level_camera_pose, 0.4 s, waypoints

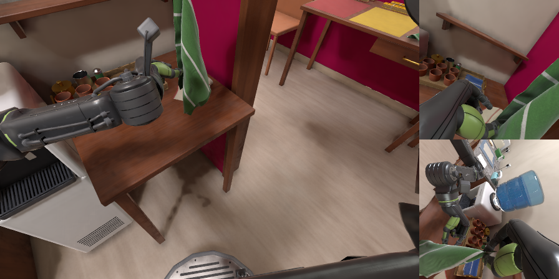R -51 112 453, -16 92 36, -94 -3 -35, 0, tips 13 41 123, 17 52 124, 7 45 63, -11 43 56, -22 42 51. L -94 284 447, 52 45 73, 82 -1 -58, 12, tips 15 -28 124, 15 -67 126, 6 -43 75, -10 -40 67, -22 -39 60. Base. Head -8 52. Camera 536, 0 79 61, 100 0 0
R487528363484592536406497465000t500500500i500500500m500500500r500500500l500500500 L477571362552545573582499442012t500500500i500500500m500500500r500500500l500500500 B500500500 E500500

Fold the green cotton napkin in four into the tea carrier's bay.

Rt503508497i501490495l501499501 L479573365551545573582500443012
